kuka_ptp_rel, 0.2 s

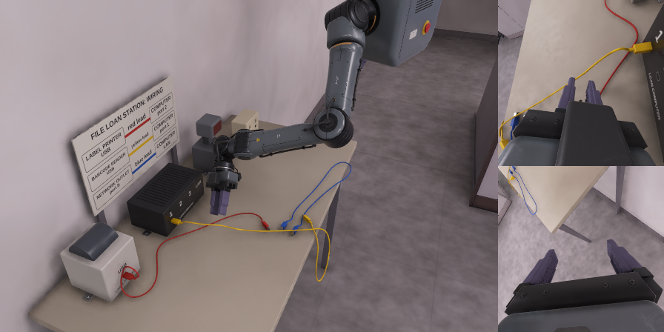R joints 33 92 -60 132 -48 17 -121, 269 -266 1007, -5 62 -79, 92 -27 -27, 94. L joints -35 38 24 91 -6 -89 85, 135 720 849, -43 62 -66, 89 16 -42, 24. Torso joints 511. Base. Camera -593 1371 1708, 55 -60 -58, -74 -67 0

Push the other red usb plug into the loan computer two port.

L: PTP_REL {A1 0.86, A2 -3.61, A3 3.19, A4 1.20, A5 2.01, A6 -2.56, A7 1.25}
